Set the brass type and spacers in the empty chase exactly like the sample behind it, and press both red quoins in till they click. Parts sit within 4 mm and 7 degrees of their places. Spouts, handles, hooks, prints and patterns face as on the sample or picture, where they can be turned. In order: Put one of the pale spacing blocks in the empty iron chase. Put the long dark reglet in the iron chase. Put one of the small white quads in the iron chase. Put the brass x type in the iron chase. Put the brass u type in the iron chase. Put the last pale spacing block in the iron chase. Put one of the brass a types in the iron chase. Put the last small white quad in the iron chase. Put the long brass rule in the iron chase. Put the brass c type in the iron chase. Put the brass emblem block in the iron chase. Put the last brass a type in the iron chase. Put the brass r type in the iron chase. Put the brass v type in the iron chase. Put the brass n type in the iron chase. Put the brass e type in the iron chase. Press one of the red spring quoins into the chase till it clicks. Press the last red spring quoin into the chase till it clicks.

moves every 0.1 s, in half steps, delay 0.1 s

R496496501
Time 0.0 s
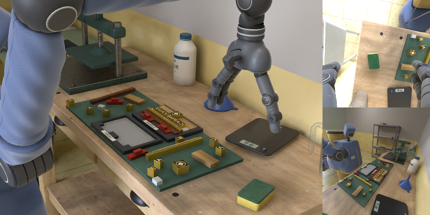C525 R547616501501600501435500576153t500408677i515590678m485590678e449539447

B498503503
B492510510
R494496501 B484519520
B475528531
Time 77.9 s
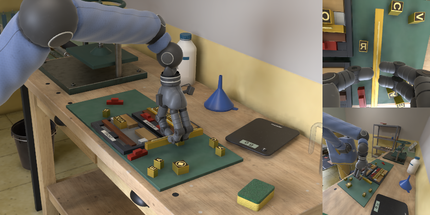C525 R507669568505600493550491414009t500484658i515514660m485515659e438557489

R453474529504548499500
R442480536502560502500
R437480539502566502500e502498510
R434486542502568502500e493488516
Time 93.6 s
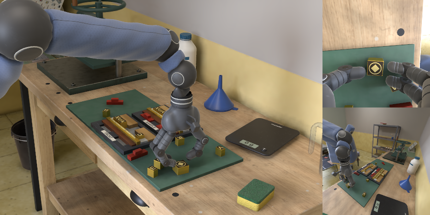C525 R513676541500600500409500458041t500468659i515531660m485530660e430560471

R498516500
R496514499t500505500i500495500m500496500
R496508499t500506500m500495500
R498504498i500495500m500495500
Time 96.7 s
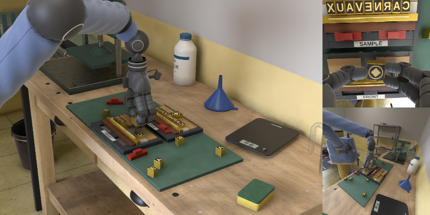C525 R479671600501600500552499414031t500472658i515525660m485525660e442557499

R495498505
R498500500
hold
hold
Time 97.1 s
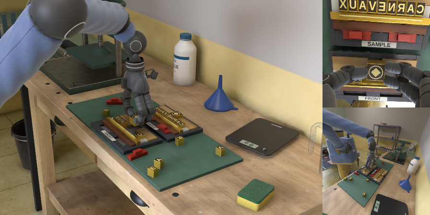C525 R479671601501600500554499416031t500472658i515525660m485525660e442557500

hold
R492502500495500495500
R488508501488500491500e507494541
R489510505483498488500e516498552
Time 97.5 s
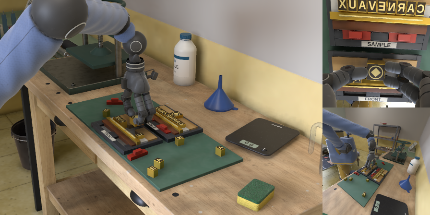C525 R478672601503600498554497416031t500472658i515525660m485525660e442556503

R493508506485498489500e517502547
R495504503490500494500
R495500503498502498500
R496500501510500506500
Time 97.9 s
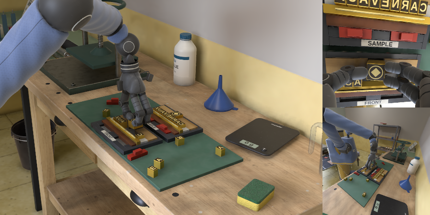C525 R477675602509599489554486417031t500472658i515525660m485525660e444555510

R499504496519500512500
R503508493519500512500
R503508495514500509500
R502504502
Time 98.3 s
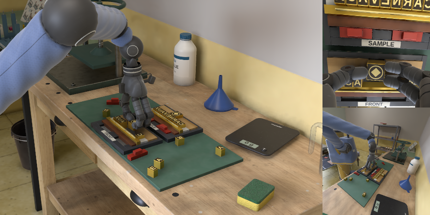C525 R478677602502600499554498416031t500472658i515525660m485525660e449564498

R500500502
hold
hold
R500498500t500505498i500495498m500496499
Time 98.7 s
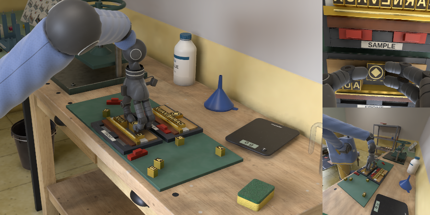C525 R478678602501600501554501416031t500472658i515525660m485525660e449565497

R500500500t500501500i500499500m500499500
Rt500498500i500501500m500501500
Rt500497500i500503500m500503500
Rt500496500i500504500m500504500
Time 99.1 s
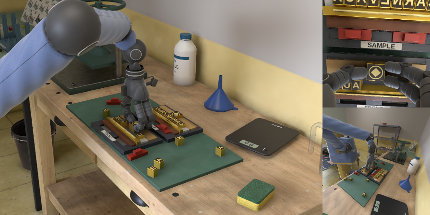C525 R478678602501600502554501416034t500470659i515526660m485527660e450565497

R498498498
R496492499i500504501m500503500
R497484497m500503500
R498472492500504500500i500502500m500501500
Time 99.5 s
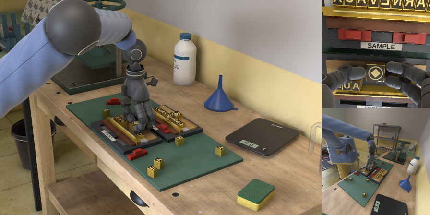C525 R478677602501600501554501416041t500467659i515530660m485530660e449565497

R502464481500512500500t500507500i500495499m500496500
R513462450500532500500t500507500m500490500
R526466416500552500500i500495500m500495501e461490439
R536472389500568500500i500495500m500495500e454492424
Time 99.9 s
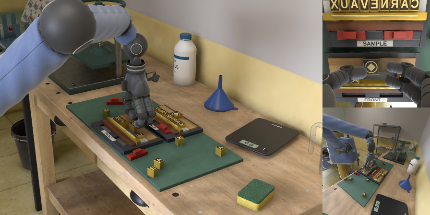C525 R481671595501600502540501408031t500473659i515527660m485525660e444564489

R539474376498576500500t500502500i500495500m500497500e446486426
R541486372498580500500t500502500e449492430
R541498372498580500500t500503500m500498500e458504432
R538510380498576500500t500500499
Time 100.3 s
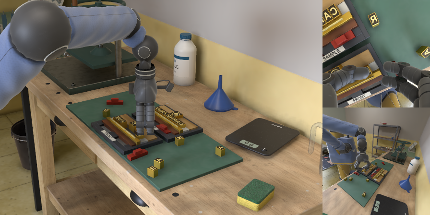C525 R489668570500600502487502401024t500475659i515522660m485521660e433563472

R536518389496570499500t500504498i500496499m500496499
R527520412496556499500t500501500i500499500m500499500e473496473
R518514436496542499500t500504499i500497499m500497499e472480492
R510504461498524498500t500500501i500501501m500501501e485488499
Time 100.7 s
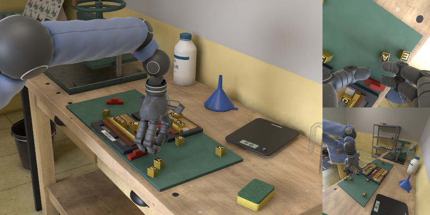C525 R496672549500600501445501417019t500478658i515519659m485519660e427563464

R504502481498512498500
R502502491
R500502498i500501500m500501500
hold
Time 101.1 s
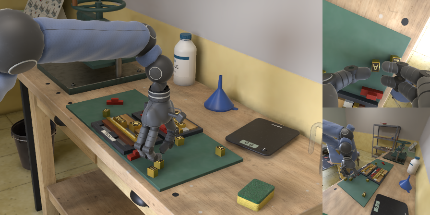C525 R498673545500600500438500422020t500478658i515520660m485520660e427563463

R496498501
hold
hold
R496506501
